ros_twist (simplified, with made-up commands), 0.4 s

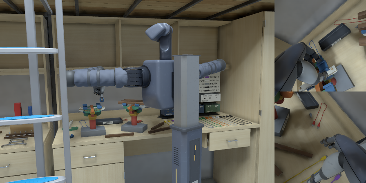R 383 -326 156, -18 21 -96, 96 26 -12, 96, tips 15 -12 123, 21 106 124, 4 106 125, -13 107 122, -28 104 102. L 513 188 252, 0 0 -100, -93 37 0, 14, tips 15 -27 125, 15 -68 126, 7 -43 69, -10 -40 61, -21 -40 55. Base. Camera -918 893 478, 81 -58 -11, -58 -81 -2

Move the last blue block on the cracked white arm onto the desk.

right_twist: {linear: {x: 0.000, y: 0.000, z: 0.000}, angular: {x: 0.00, y: 0.00, z: 0.00}}
right_gripper: {position: 0.096}
right_thumb: {thumb_x: 0.000, thumb_y: 0.000, thumb_z: 0.000}
right_index: {index_x: 0.000, index_y: 0.000, index_z: 0.000}
right_middle: {middle_x: 0.000, middle_y: 0.000, middle_z: 0.000}
right_ring: {ring_x: 0.000, ring_y: 0.000, ring_z: 0.000}
right_little: {little_x: 0.000, little_y: 0.000, little_z: 0.000}
left_twist: {linear: {x: 0.039, y: 0.187, z: 0.009}, angular: {x: 0.01, y: 0.01, z: -0.49}}
left_gripper: {position: 0.000}
left_thumb: {thumb_x: 0.000, thumb_y: 0.000, thumb_z: 0.000}
left_index: {index_x: 0.000, index_y: 0.000, index_z: 0.000}
left_middle: {middle_x: 0.000, middle_y: 0.000, middle_z: 0.000}
left_ring: {ring_x: 0.000, ring_y: 0.000, ring_z: 0.000}
left_little: {little_x: 0.000, little_y: 0.000, little_z: 0.000}
cmd_vel: {linear: {x: 0.000, y: 0.000}, angular: {z: 0.000}}
